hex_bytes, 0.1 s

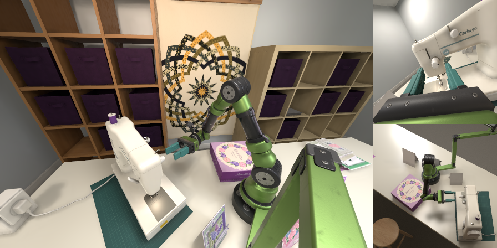R -62 363 415, -73 0 -68, -67 18 72, 52. Camera 575, 0 47 88, 100 0 0

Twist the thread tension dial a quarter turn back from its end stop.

8038068658017F48BE727
